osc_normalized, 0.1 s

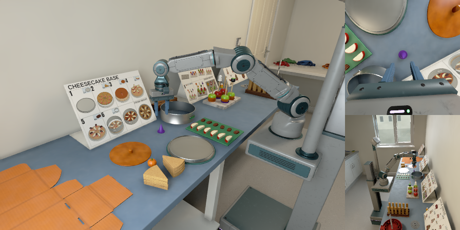R 531 459 109, 0 -1 -100, 44 90 -1, 42. Base. Camera -162 1148 544, 61 -68 -42, -73 -68 3

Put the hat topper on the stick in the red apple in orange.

[-0.003, -0.002, -0.057, 0.000, 0.000, 0.000, 0.24, 0.000, 0.000, 0.000]
